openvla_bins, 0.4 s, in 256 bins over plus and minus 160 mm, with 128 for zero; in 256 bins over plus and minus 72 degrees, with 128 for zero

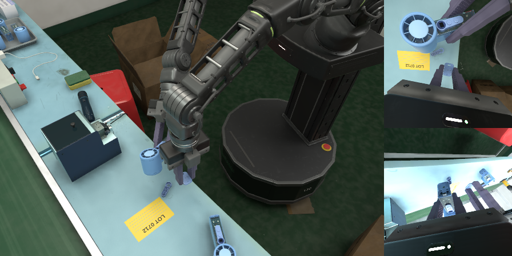R -83 67 828, -15 99 -6, 89 11 -44, 26. L -18 128 786, -1 67 74, 85 -38 35, 25. Camera 746, 0 -67 -74

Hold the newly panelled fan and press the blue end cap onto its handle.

132 125 121 119 163 122 0 127 110 111 128 138 137 0
